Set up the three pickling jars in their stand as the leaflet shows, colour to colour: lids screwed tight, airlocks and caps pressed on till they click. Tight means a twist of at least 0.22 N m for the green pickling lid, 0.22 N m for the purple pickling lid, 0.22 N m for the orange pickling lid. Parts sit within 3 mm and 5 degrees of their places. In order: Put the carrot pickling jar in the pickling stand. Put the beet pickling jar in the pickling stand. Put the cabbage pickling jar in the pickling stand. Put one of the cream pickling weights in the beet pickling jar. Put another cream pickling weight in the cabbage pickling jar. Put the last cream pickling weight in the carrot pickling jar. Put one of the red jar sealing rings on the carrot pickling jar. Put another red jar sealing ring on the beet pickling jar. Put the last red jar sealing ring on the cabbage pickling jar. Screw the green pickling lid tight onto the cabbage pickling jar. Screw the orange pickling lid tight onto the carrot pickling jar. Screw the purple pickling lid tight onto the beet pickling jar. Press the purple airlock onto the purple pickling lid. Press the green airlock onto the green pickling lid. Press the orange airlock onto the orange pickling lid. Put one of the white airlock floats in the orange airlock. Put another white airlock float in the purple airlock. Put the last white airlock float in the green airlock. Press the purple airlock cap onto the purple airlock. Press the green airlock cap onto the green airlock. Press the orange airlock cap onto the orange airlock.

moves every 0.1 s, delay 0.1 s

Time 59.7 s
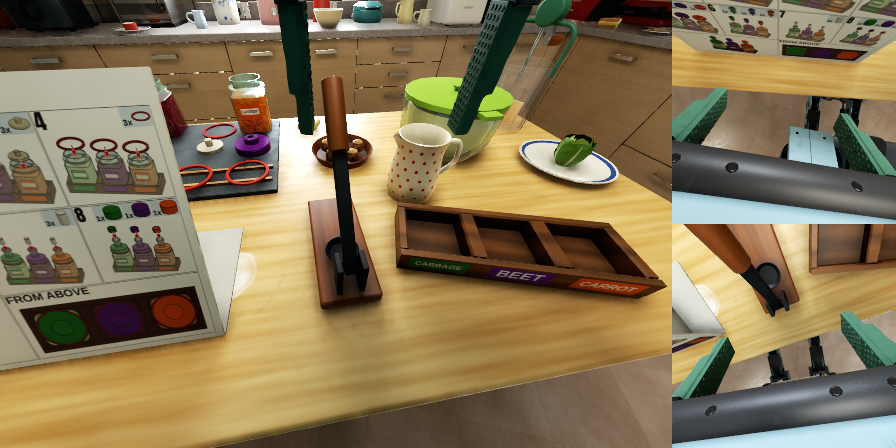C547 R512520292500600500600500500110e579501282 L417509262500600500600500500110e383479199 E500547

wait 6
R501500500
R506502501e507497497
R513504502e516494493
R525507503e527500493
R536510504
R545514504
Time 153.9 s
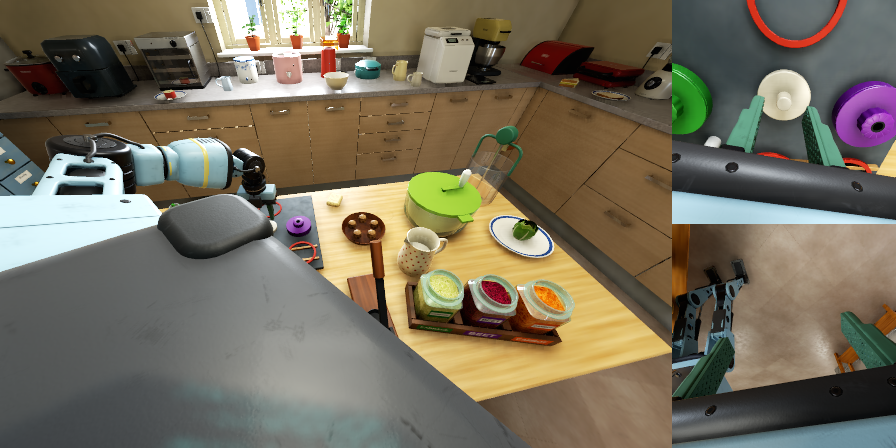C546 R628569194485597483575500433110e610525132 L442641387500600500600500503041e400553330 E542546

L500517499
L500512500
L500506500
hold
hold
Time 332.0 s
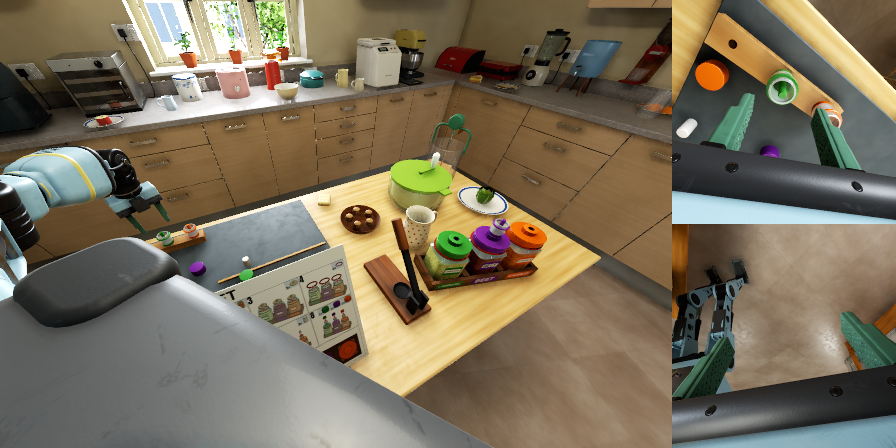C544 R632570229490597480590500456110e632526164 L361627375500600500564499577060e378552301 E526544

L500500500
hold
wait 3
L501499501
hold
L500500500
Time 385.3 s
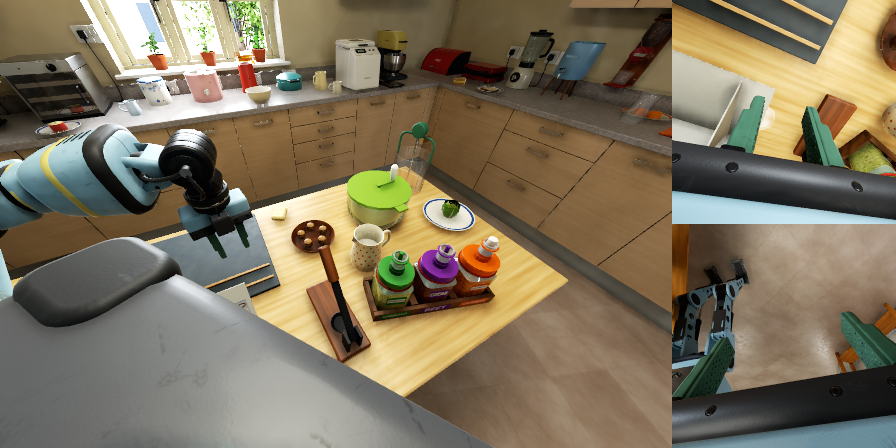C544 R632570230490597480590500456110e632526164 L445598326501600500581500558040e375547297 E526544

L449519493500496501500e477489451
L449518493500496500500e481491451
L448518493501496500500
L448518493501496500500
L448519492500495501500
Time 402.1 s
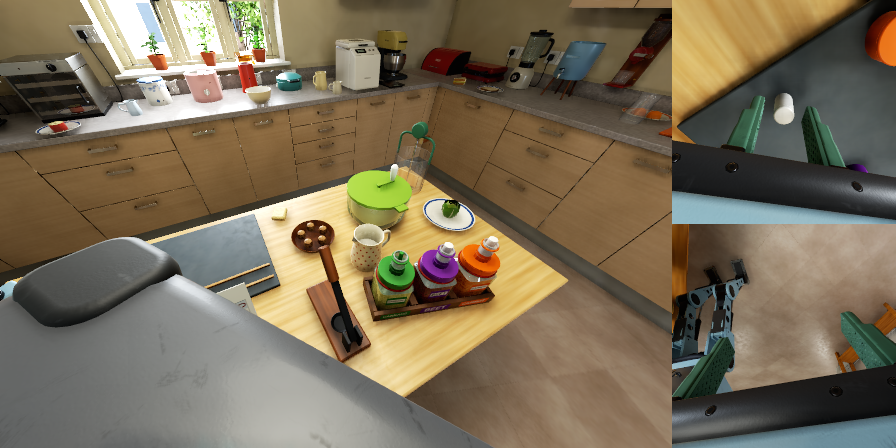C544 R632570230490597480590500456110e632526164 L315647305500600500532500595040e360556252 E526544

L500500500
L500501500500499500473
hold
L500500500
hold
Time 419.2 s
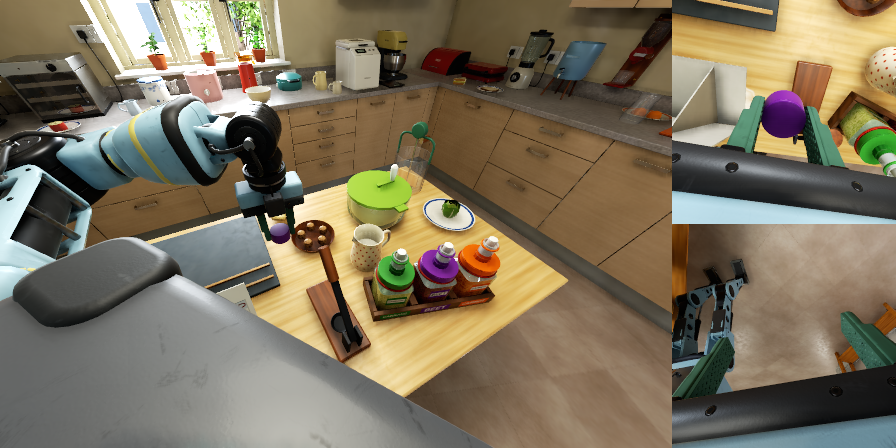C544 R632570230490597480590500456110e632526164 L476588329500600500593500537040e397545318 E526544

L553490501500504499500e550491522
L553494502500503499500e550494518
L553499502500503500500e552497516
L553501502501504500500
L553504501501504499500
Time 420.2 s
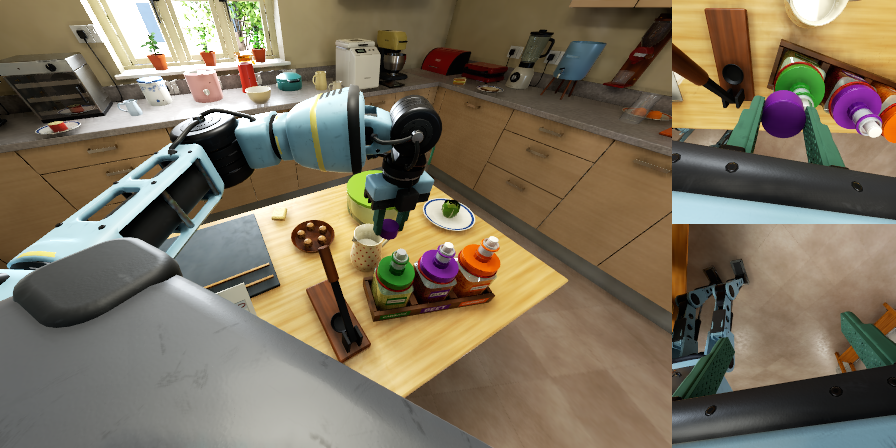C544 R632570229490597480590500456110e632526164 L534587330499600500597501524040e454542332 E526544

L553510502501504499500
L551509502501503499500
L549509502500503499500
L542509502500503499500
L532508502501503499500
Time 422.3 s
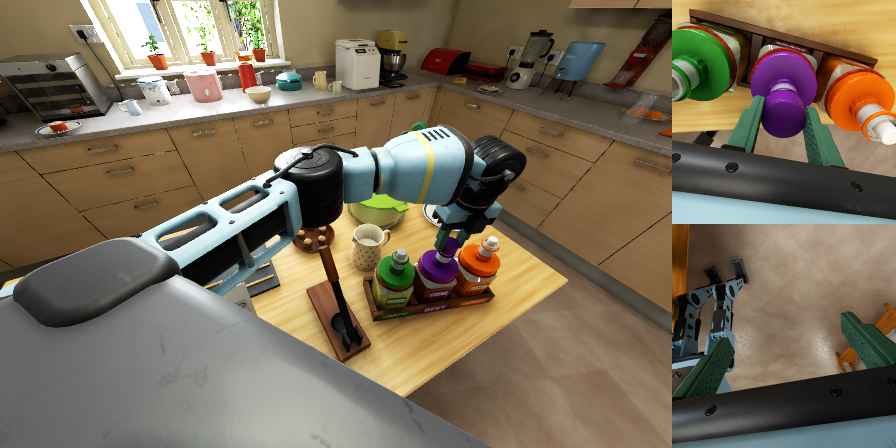C544 R632570229490597480590500456110e632526164 L570603331500600500599500515040e493548317 E526544

hold
hold
L500501501
L500502501
L500504500
L500505501
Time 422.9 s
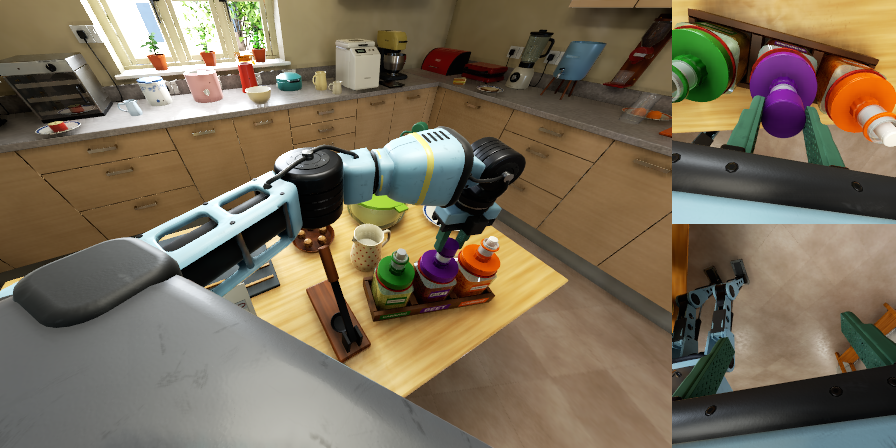C544 R632570229490597480590500456110e632526164 L570603331500600500599500515040e493549317 E526544

L500506501
L500507501
hold
hold
L500504501
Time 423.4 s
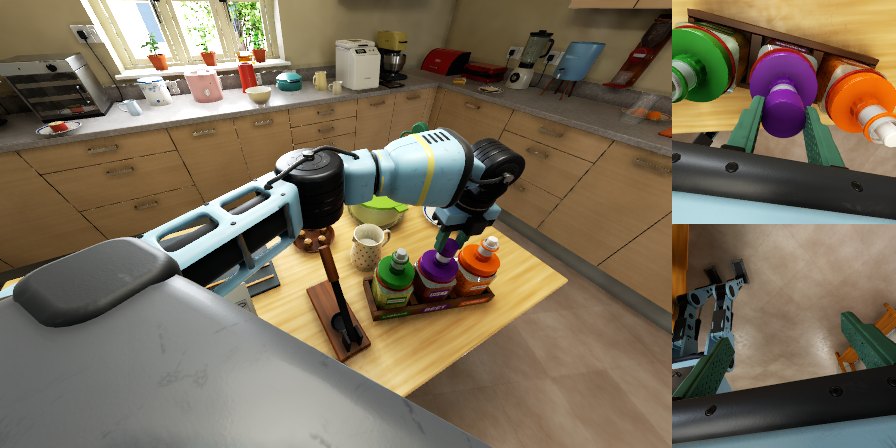C544 R632570230490597480590500456110e632526165 L570603331500600500599500515040e493549317 E526544

L500501501
L500499501
L500497501
hold
hold
L500498500500500500513
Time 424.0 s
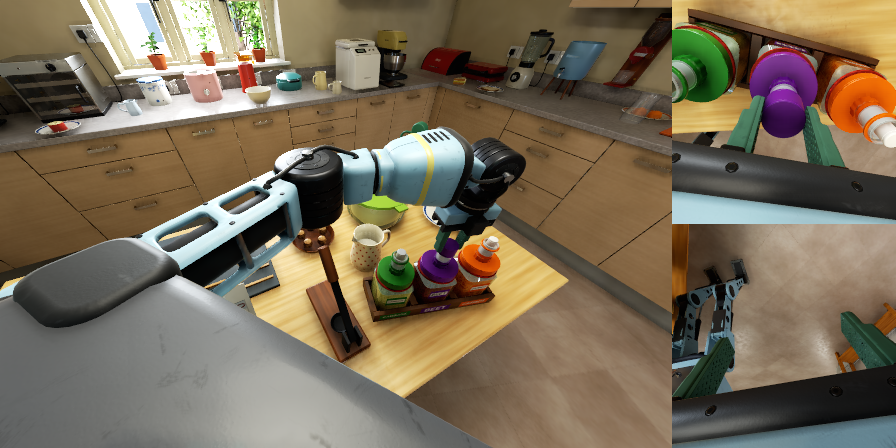C544 R631570229490597480590500456110e632526164 L570603331500600500599500515040e493549317 E526544

L500499500500500500522
L500494500
L500489499
L500480499
L500475499
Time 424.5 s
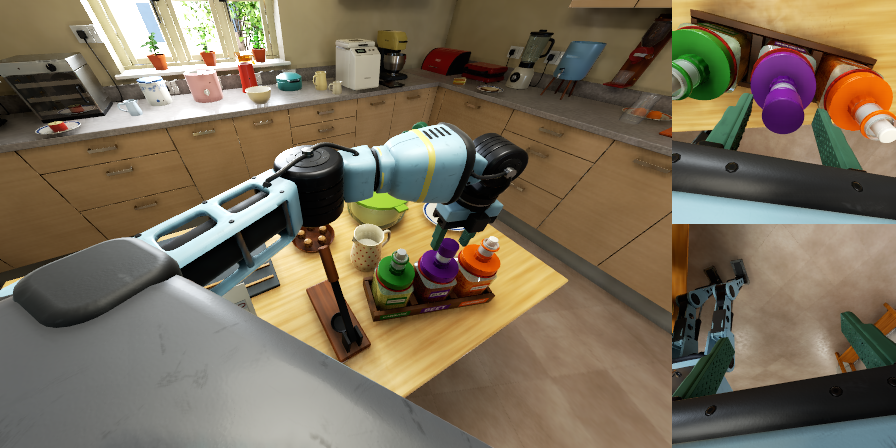C544 R632570229490597480590500456110e632526164 L570600331500600500599500515062e493547317 E526544

L500479500
L500487500
L500495500
hold
hold
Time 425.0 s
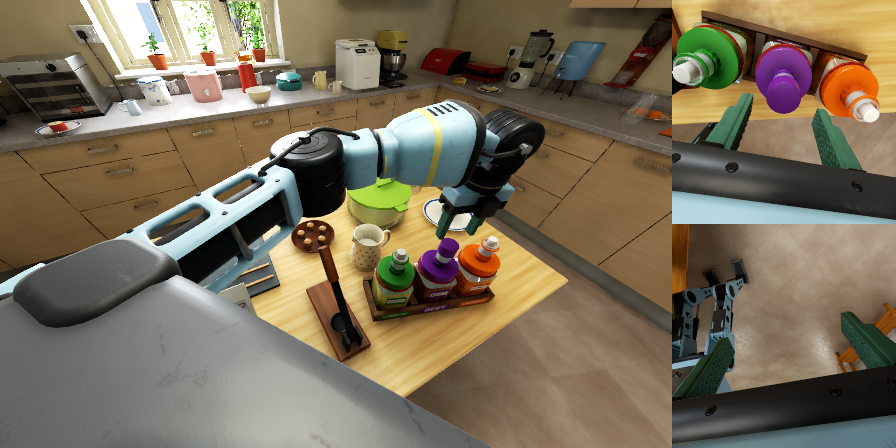C544 R632570229490597480590500456110e632526164 L570592331500600500599500516062e493542316 E526544

B499500500
B493505500
B483513501
B472521501
B465526502
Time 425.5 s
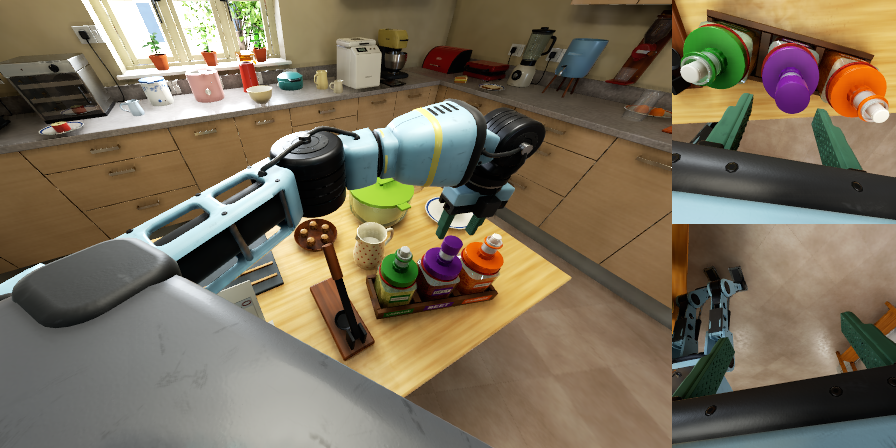C544 R631570229490597479590500456110e632526164 L569592331499600500599501516062e493542316 E526544

L496497498 B464527502
B469523501
B479515501
B492506501
hold
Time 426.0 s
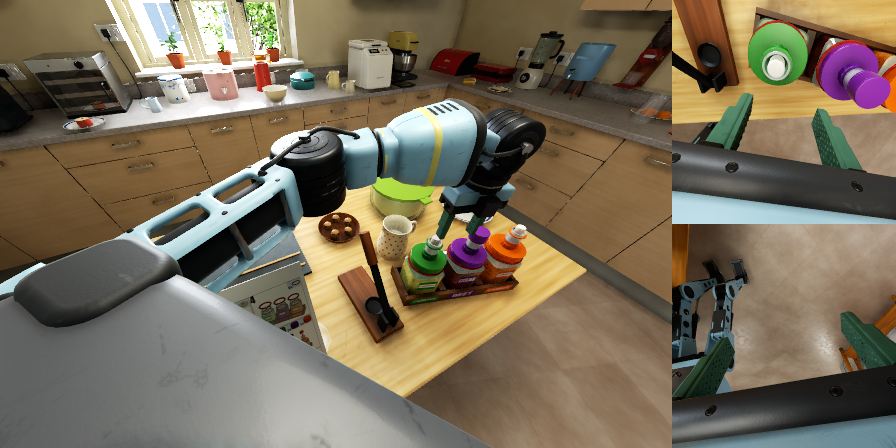C544 R632569229491598480590499456110e634526165 L570591331500600500599499515062e495542317 E526544

hold
hold
hold
hold
hold
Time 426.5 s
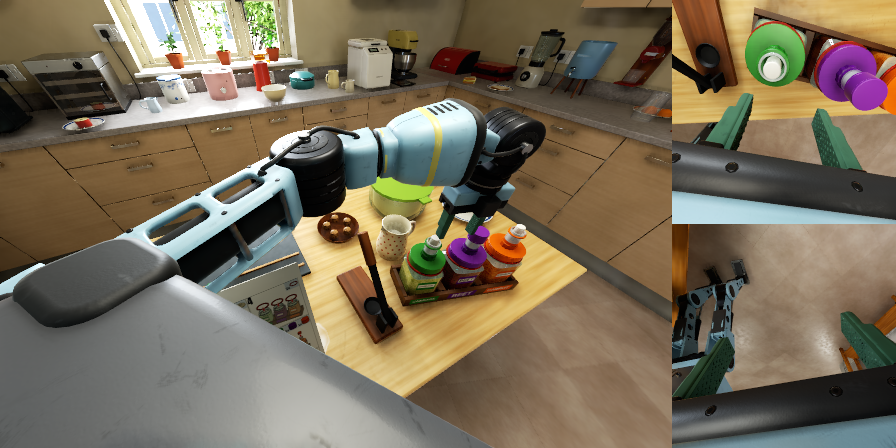C544 R632570229490597480590500456110e632526164 L570591331500600500599500516062e493542316 E526544

hold
hold
hold
L493498500
L486496500500499500500
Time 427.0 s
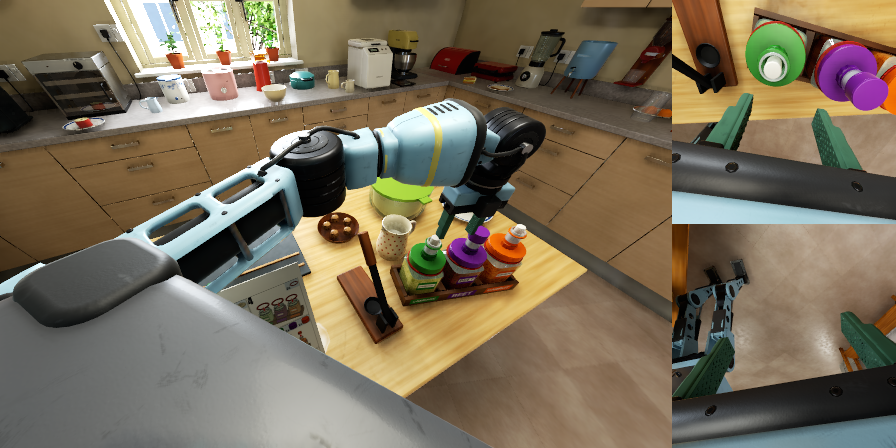C544 R632570229490597480590500456110e632526164 L569591331500600500599500515062e493542316 E526544

L473493500
L462490500500498500500
L453489500499497500500
L448489500499497500500
L446491500499497501500
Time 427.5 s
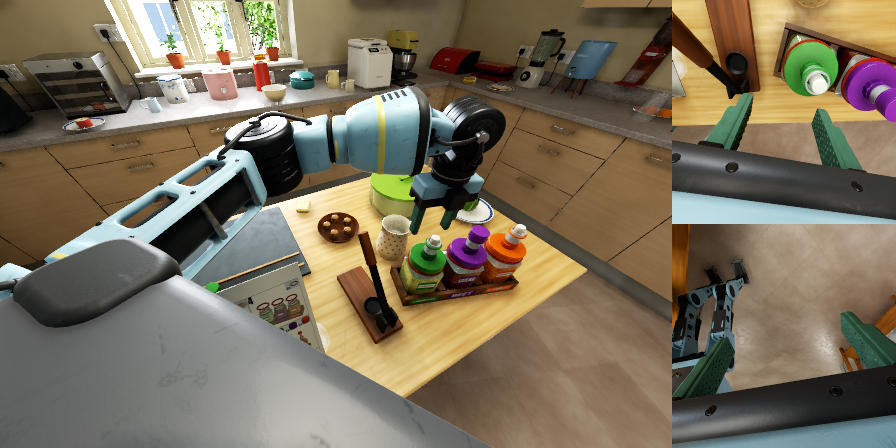C544 R632570229490597480590500456110e632526164 L551587331501600500598499519062e476541326 E526544

L446492499
L446494499500498501500
L446497500500497500500
L445500500499497501500
L445504499499497501500
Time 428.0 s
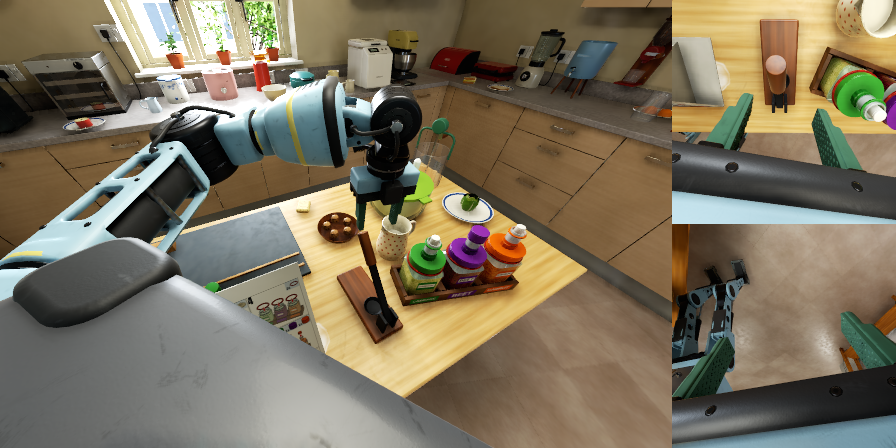C544 R632570229490597480590500456110e632526164 L522583331501600501597499524062e447541333 E526544

L446508500499497501500
L447513500499497501500
L448517500500497501500
L450520500500497500500
L451523500500497500500
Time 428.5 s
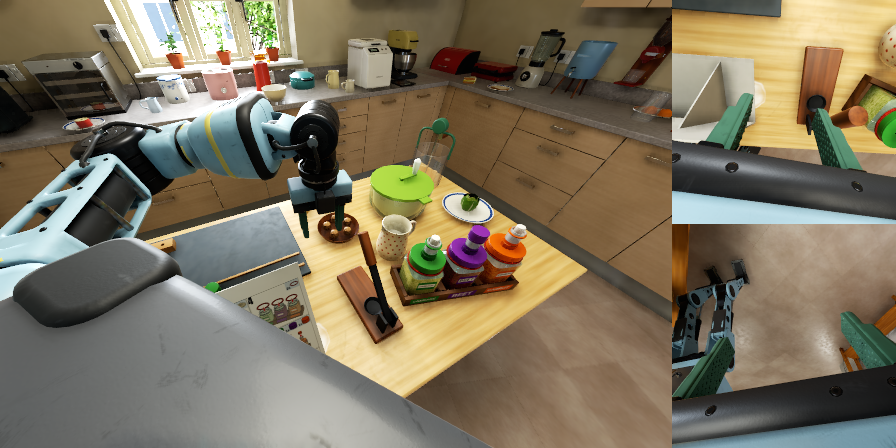C544 R632570229490597480590500456110e632526164 L493590331500600501596500529062e418545329 E526544

L452526500500497501500e453506478
L454528499500498501500
L455528500500498500500
L454528500499497500500
L454529500500497500500
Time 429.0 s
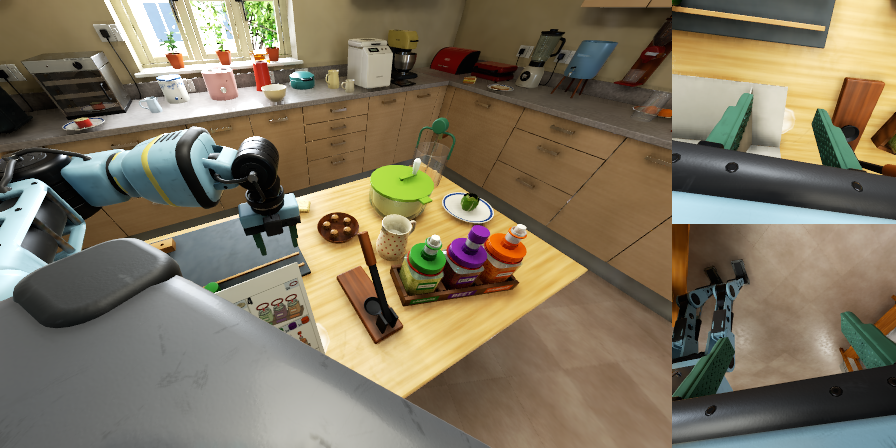C544 R631570229490597480590500456110e632526164 L468604332500600500594499533062e393549316 E526544

L455529500500497501500
L455529500500497501500
L455529500500497500500
L454529500500497500500
L454528500501497500500
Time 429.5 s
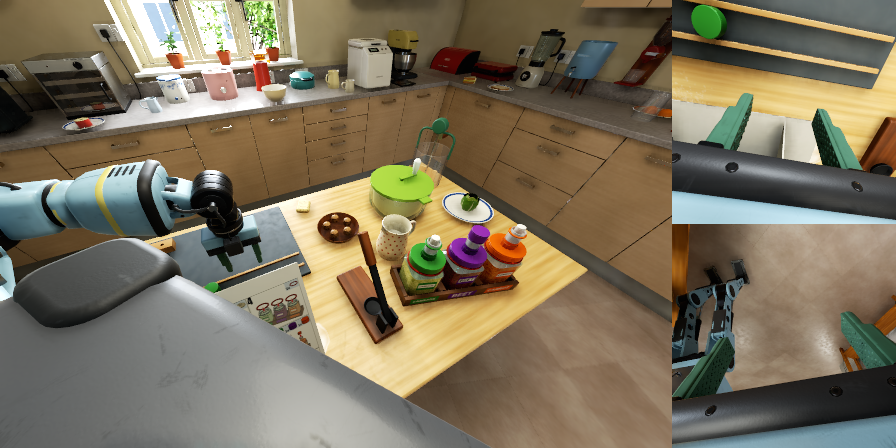C544 R631570229490597480590500456110e632526164 L443620332500600500592500539062e376550299 E526544

L455528500
L456528500500498500500
L458527500500497501500
L464522500
L471518500500498500500
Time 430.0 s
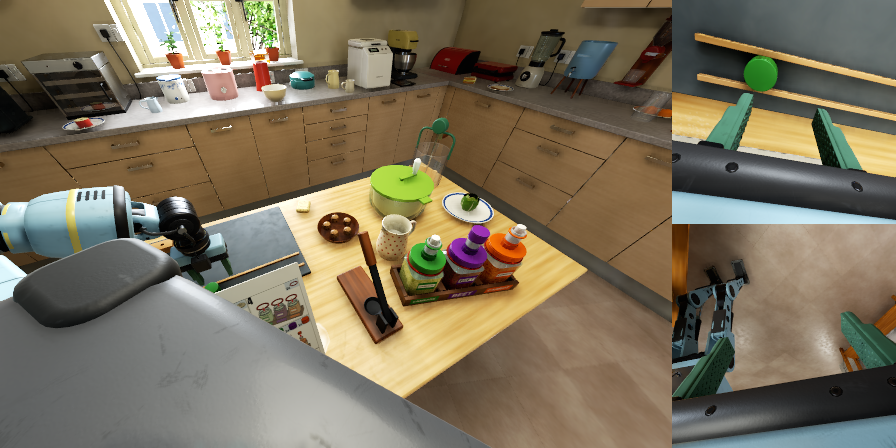C544 R631570229490597480590500456110e632526164 L420635332500600500590500543062e368547285 E526544

L481512500
L488507500
L495503500
hold
hold
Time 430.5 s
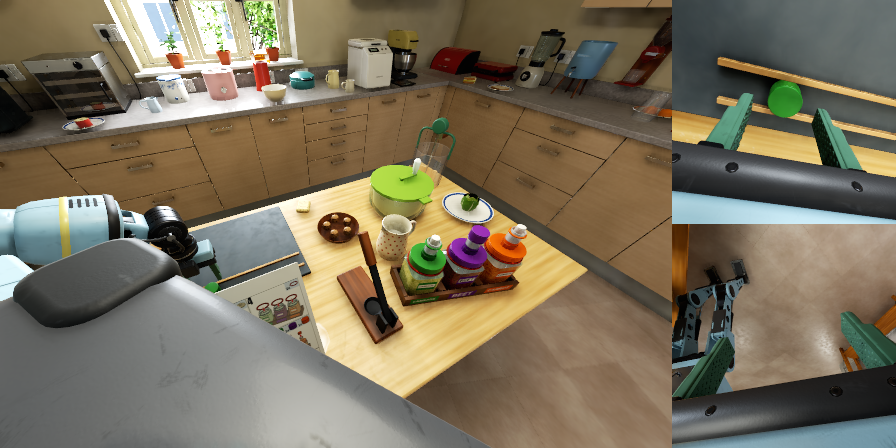C544 R631570229490597480590500456110e632526164 L412640332500600500590500544062e367545282 E526544

L501503500
L502508499
L502513499501499500500
L502516499
L501517499
L500516499
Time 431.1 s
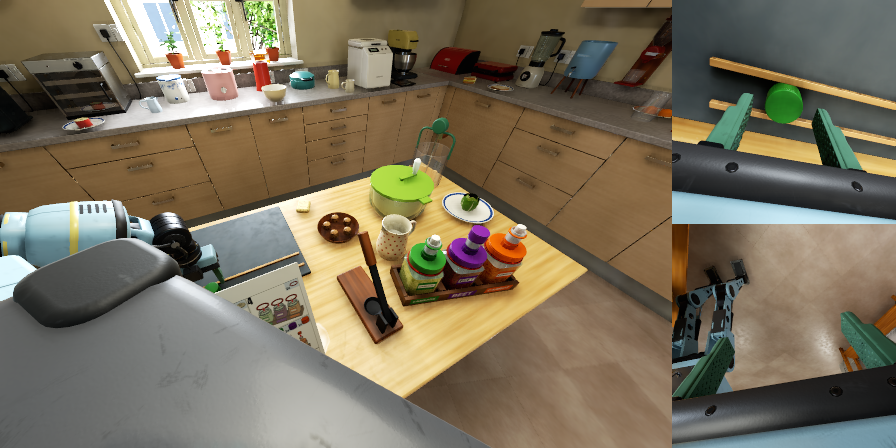C544 R631570229490597480590500456110e632526164 L413645331500600500590500544062e368547284 E526544

L500512500
L500508500
hold
L500501500
L500500500500500500467
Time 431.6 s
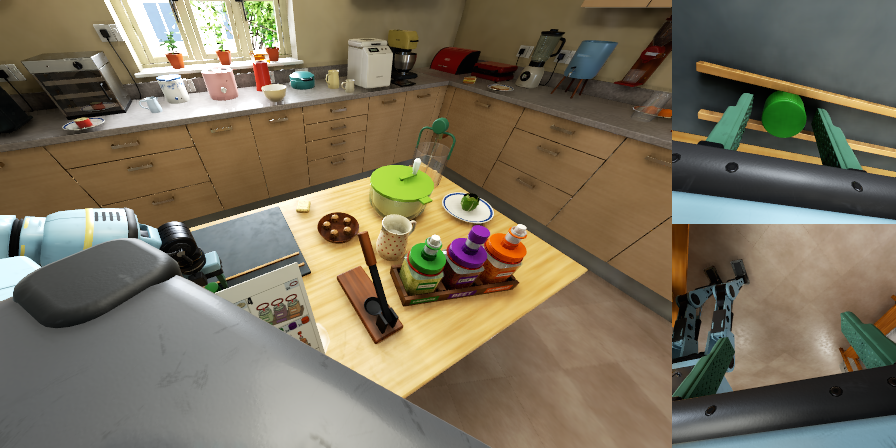C544 R631570229490597480590500456110e632526164 L413651331500600500590499545062e369548287 E526544

hold
hold
hold
hold
hold
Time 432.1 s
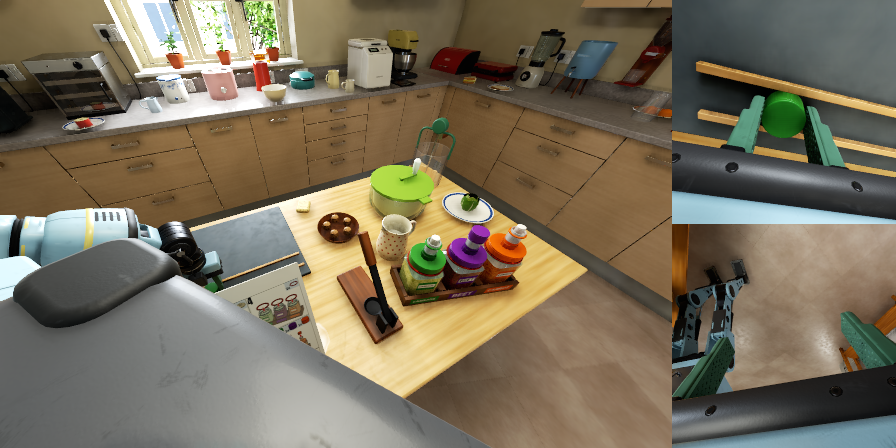C544 R631570229490597480590500456110e632526164 L413651331500600500590499544040e369548287 E526544

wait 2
L500493500
L502486500
L510479500500501500500
L519475501
L531472502499502500500
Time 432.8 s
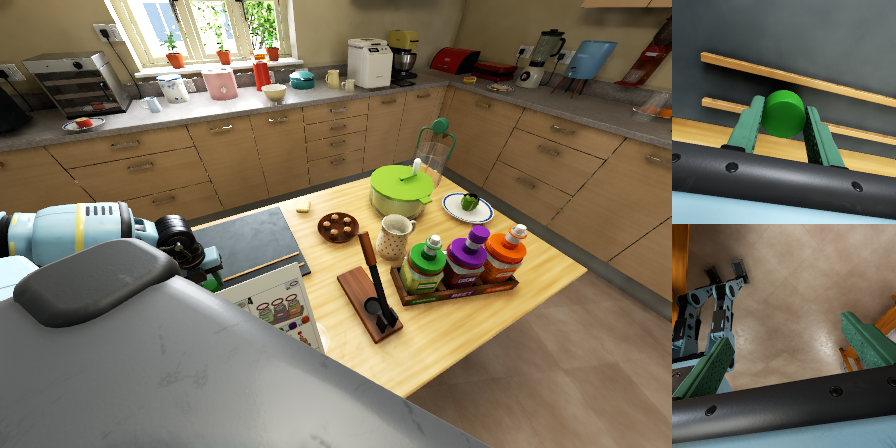C544 R631570229490597480590500456110e632526164 L416644331500600501590499544040e368547285 E526544

L541471502499503500500
L546470502500503500500
L546470502500502500500
L547470502499502500500
L547469502499503500500e521504530
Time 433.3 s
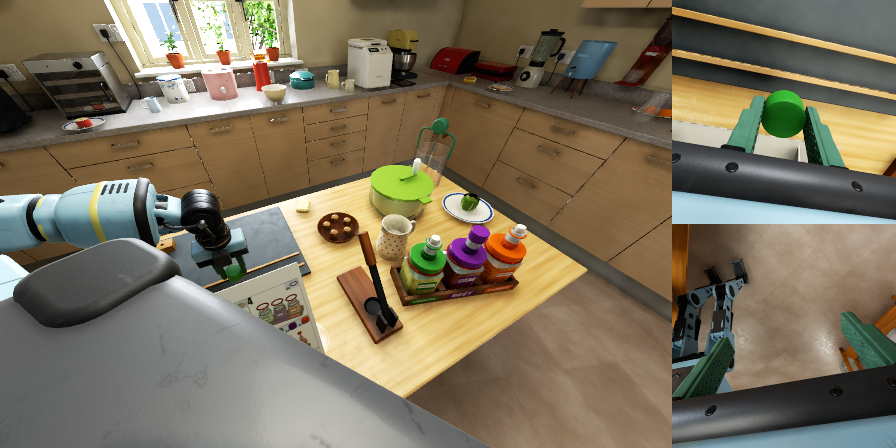C544 R631570229490597480590500456110e632526164 L438628332500600500592500540040e372550293 E526544

L546469502500503500500
L545469503500503500500
L546471501
L546470502500502499500
L546470503500503499500
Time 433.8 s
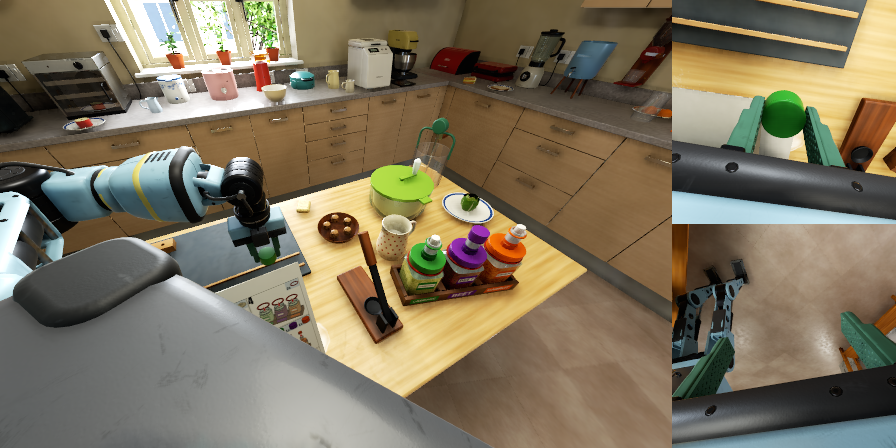C544 R632570230490597480590500456110e632526164 L463611333500600500593500536040e386552310 E526544

L546469502500503500500e540491529
L546470502500503500500
L546471502500503500500
L547472502
L549474503500502500500
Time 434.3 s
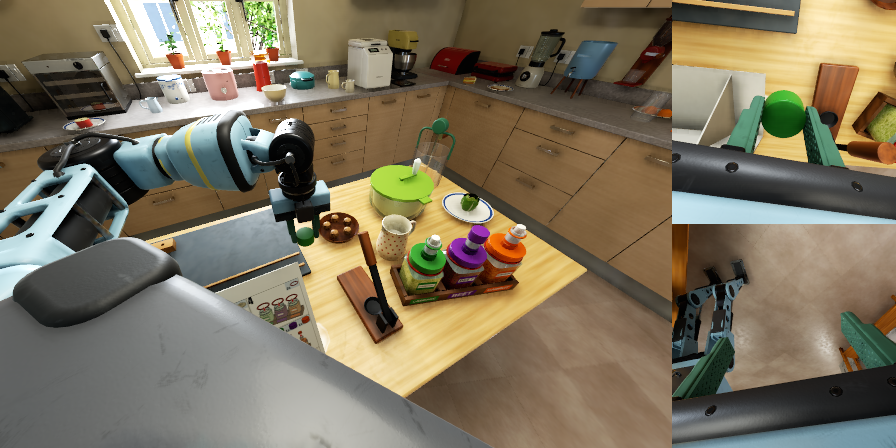C544 R632570230490597480590500456110e632526164 L488595334500600500595500531040e408548325 E526544

L550478503500503499500
L552481502500503499500
L553486502500503500500e552488507
L554492503500503500500
L555498503501503499500
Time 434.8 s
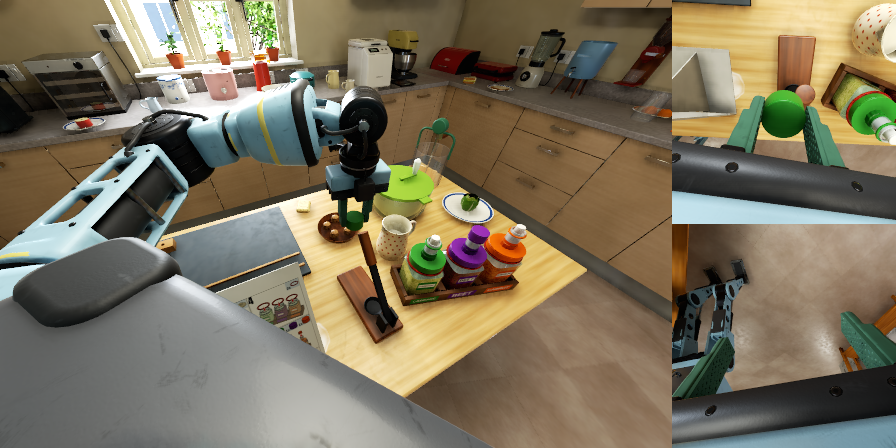C544 R632570230490597480590500456110e632526164 L516584335499600500597501526040e436542332 E526544

L554503503501503499500
L554507503
L553510504501502500500
L551514504501503500500
L549516503500503499500
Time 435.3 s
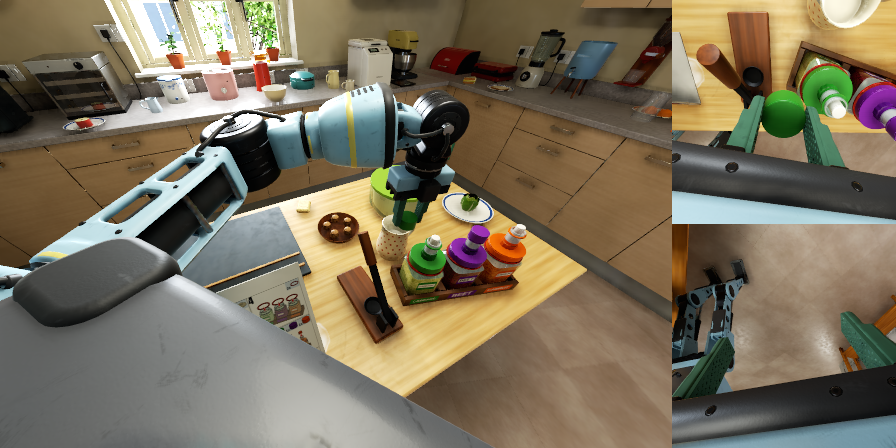C544 R632570230490597480590500456110e632526164 L546587336499600500598501521040e466542330 E526544

L541516503
L532515502501501499500
L520512502501501499500
L510509502
L504505502
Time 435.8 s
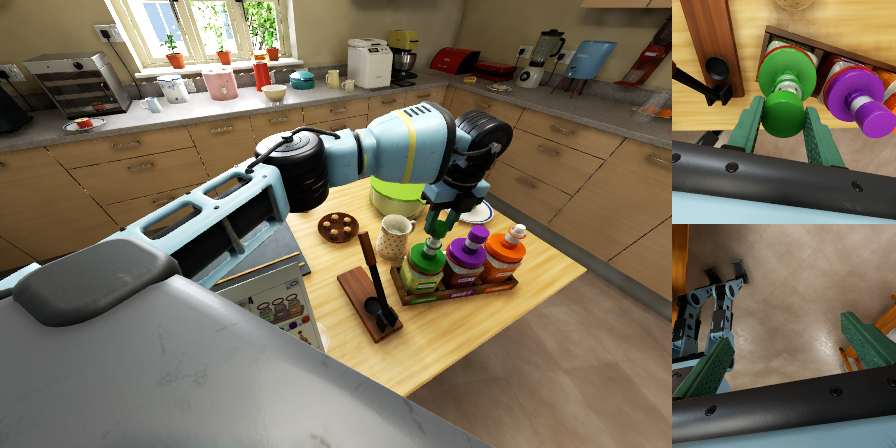C544 R632570230490597480590500456110e632526164 L563594337500600500598500519040e486544321 E526544

hold
hold
hold
L500506500
L501512500
L501515500
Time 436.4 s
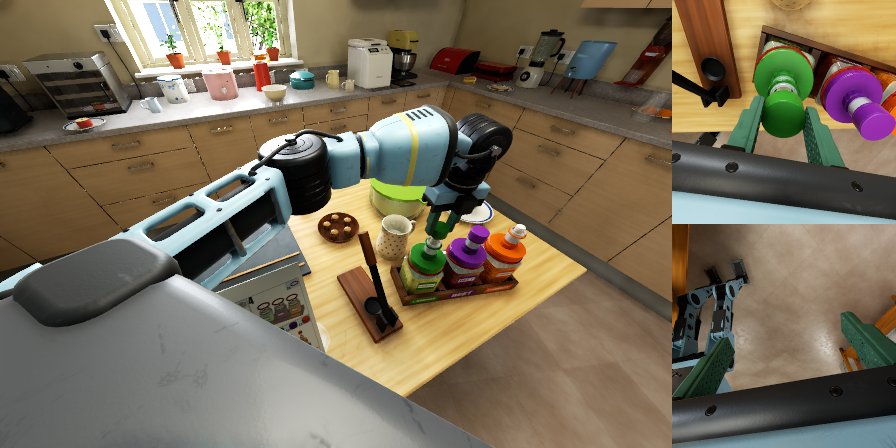C544 R632570230490597480590500456110e632526164 L564596337500600500598500519040e488545320 E526544

L500514500
L500512500
L500509501
L500505500
hold
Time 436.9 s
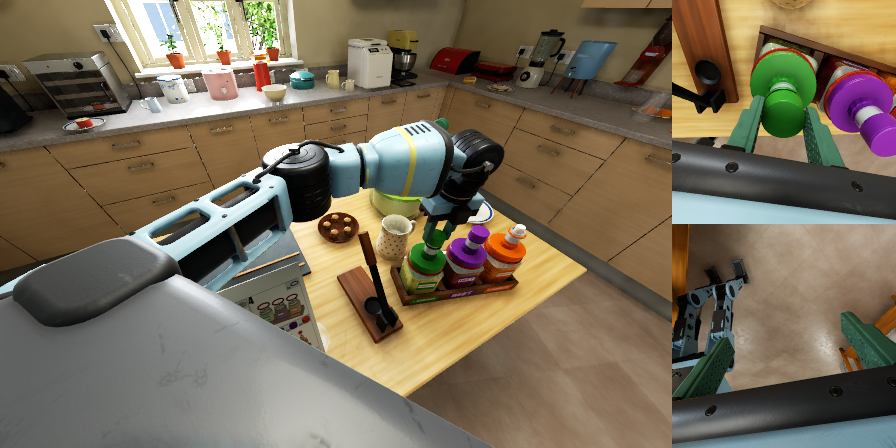C544 R632570230490597480590500456110e632526164 L564602337500600500598500519040e488549320 E526544

hold
hold
L500501500
L500503501
L500505501
L500506501
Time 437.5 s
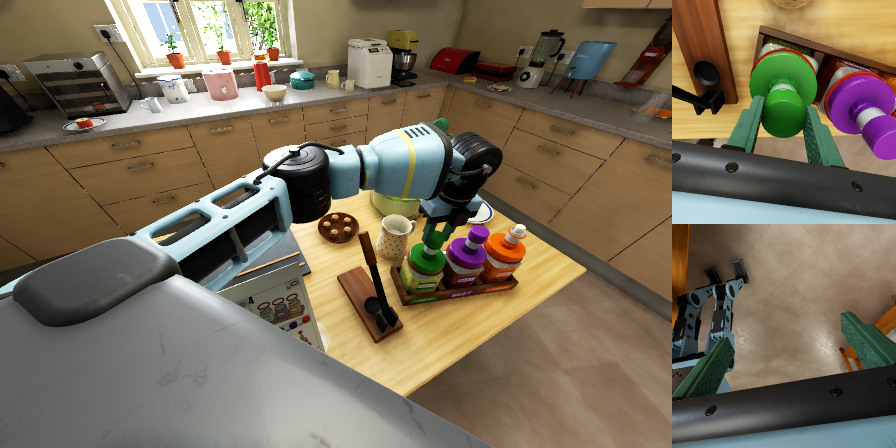C544 R632570230490597480590500456110e632526165 L564603337500600500598500519040e488549320 E526544

L500508501
L500508501
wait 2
L500505501
L500503501
L500501501
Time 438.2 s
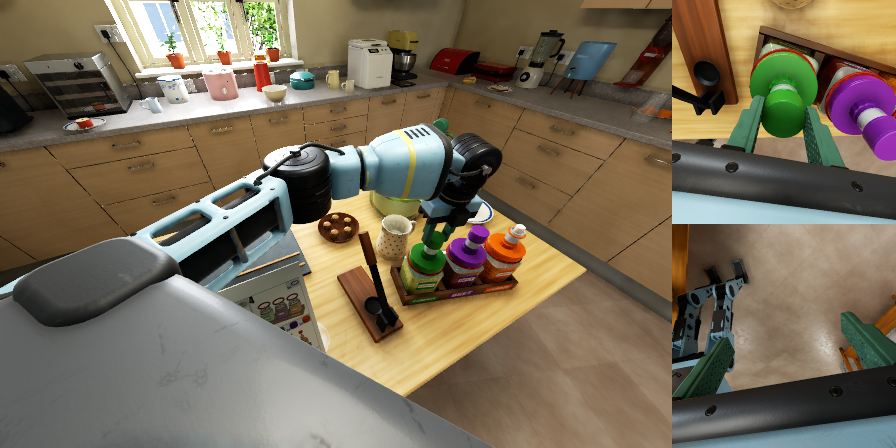C544 R632570230490597480590500456110e632526165 L564604337500600500598500519040e488549320 E526544

L500499501
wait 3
L500498500
hold
hold
L500499500500500500513
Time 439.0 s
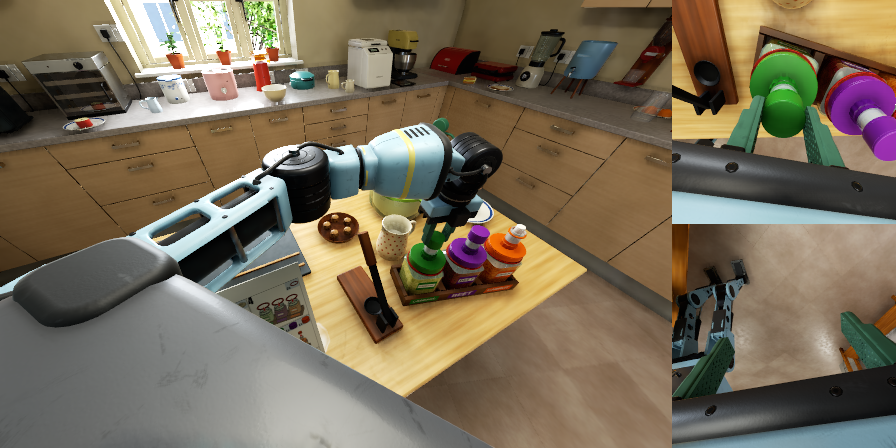C544 R632570230490597480590500456110e632526164 L564603337500600500598500519040e487549320 E526544

hold
L500494500
L499488500500500500509
L495479500
L488474499500499500500
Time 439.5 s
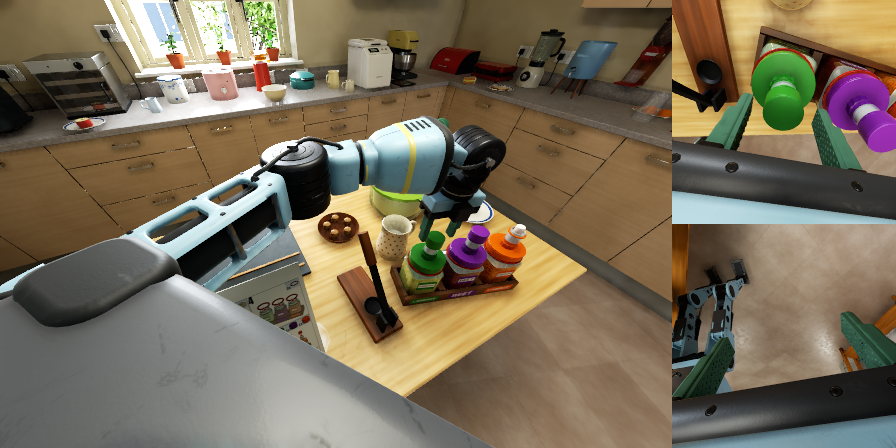C544 R632570230490597480590500456110e632526164 L564599337500600500598500519062e487548320 E526544

L474474499499497500500
L460480500499495500500
L452484501500494500500
L448487500500494501500
L446490499499494501500
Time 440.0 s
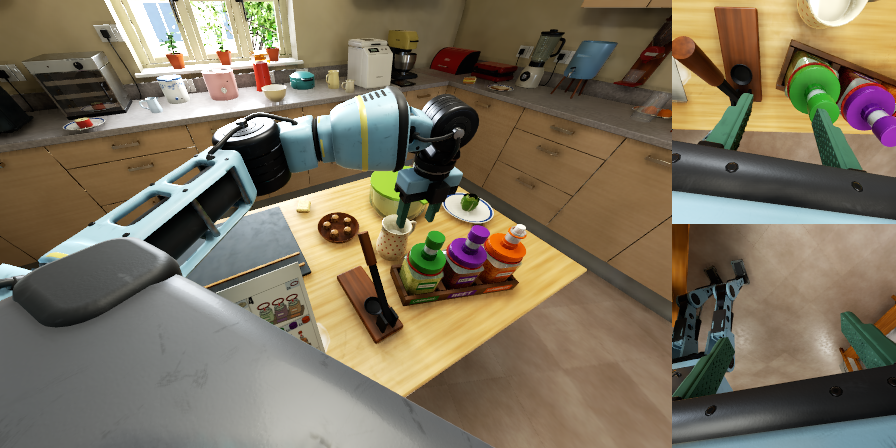C544 R632570230490597480590500456110e632526164 L545588337501600501597499526062e470542328 E526544

L445494499499494501500
L446497500499494501500
L446500500499494500500
L445503500499494500500
L445505499499494501500
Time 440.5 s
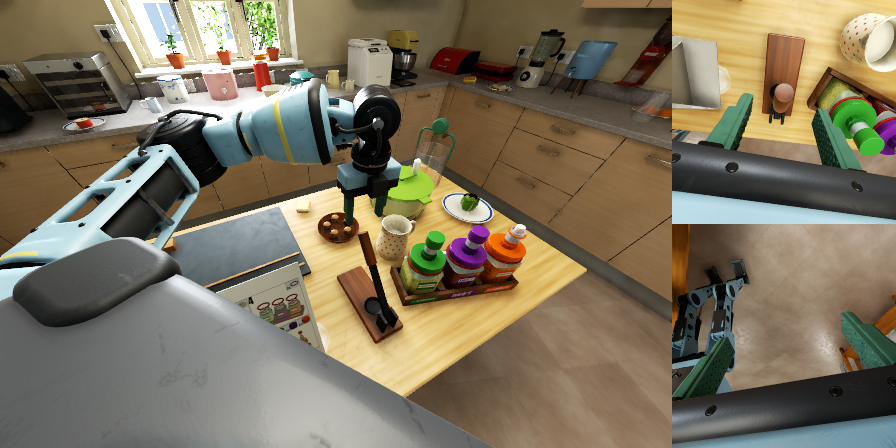C544 R632570230490597480590500456110e632526164 L516585338501600501593499537062e441542333 E526544

L445508499500493501500
L446510500500493501500e447503487
L447512500499494501500e449503484
L447513500499494500500
L448515499500494500500
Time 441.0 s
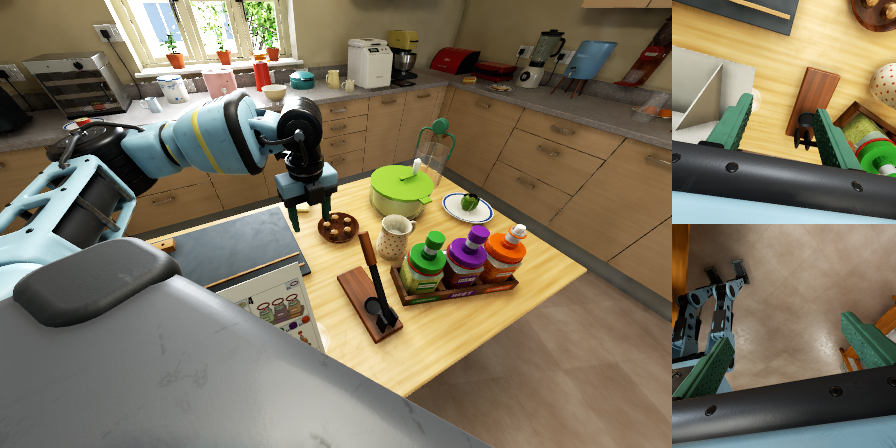C544 R632570229490597480590500456110e632526164 L487590338500600500588500548062e412545327 E526544

L448515500500494500500
L448516500500494501500
L448516500500494501500
L449516500500494500500
L448516500500494500500
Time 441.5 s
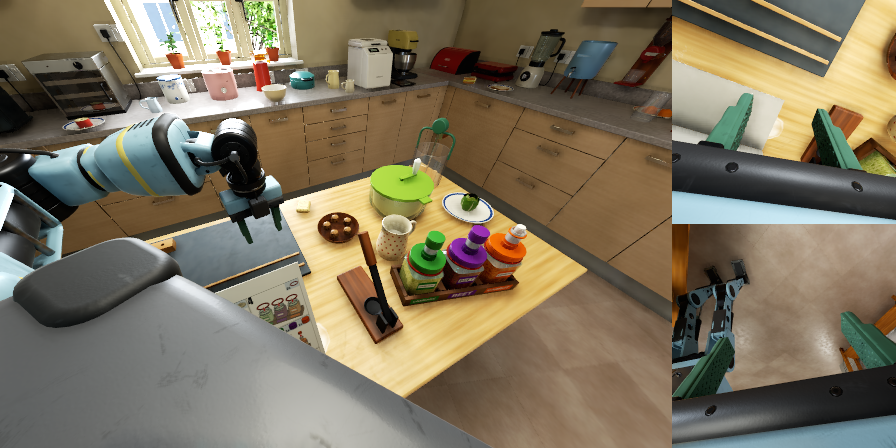C544 R632570229490597480590500456110e632526164 L458598338500600500582500557062e387548311 E526544

L448516500500494500500
L448516500500494500500
L448517500500494501500
L448517500500494501500
L448516500500494500500
